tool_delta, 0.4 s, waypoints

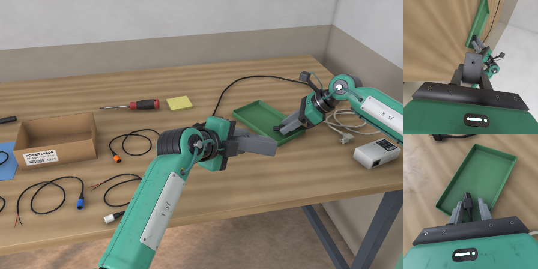R 254 597 840, -63 75 20, 30 0 95, 37. L 92 493 633, 65 43 63, 20 -89 40, 35. Camera 1417, 0 60 80, 100 1 0

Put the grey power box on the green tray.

R504500490500500500500 L500500500500500500465
